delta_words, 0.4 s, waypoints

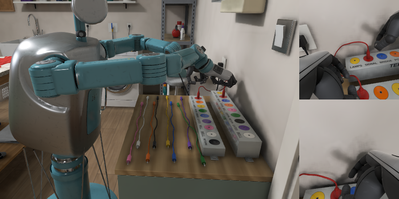R 335 313 951, 32 80 51, 84 1 -55, 9, tips 17 30 107, 17 65 108, 6 43 74. L 241 343 1050, 9 85 -52, -98 0 -18, 10, tips 17 -29 106, 17 -65 108, 6 -43 74. Base. Camera 436, 0 37 93, 100 0 0

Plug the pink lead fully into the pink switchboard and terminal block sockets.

R left 2 up 100 away 1 open 1t500500500i500500500m500500500 L left 2 up 100 tipaway 0 open 1t500501500i500500500m500500500 B500500500
